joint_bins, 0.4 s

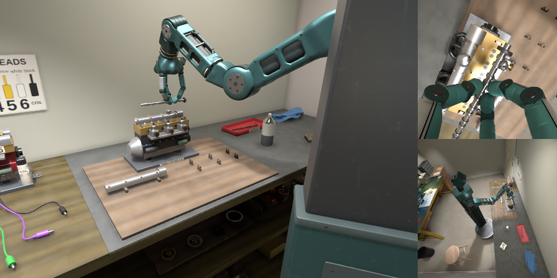R joints -75 50 78 -18 -92 -163, 268 539 235, 5 -4 -100, -64 -76 0, 8, tips 0 -16 153, 8 5 151, -10 6 153. Torso joints 779. Base. Camera -552 167 443, 89 25 -37, 28 -96 2

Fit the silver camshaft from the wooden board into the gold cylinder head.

127 120 123 127 139 131 0 128 128 128 128 128 128 128 128 128 128 128 128 128
